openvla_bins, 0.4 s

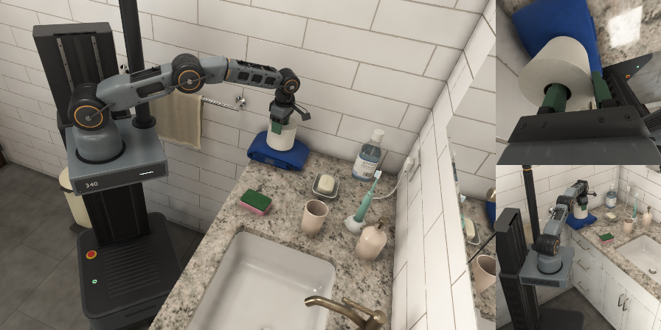R 120 -145 1256, -8 75 65, -52 53 -67, 44. Camera 856, 9 -75 -65

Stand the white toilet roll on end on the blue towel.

127 133 133 128 128 128 117
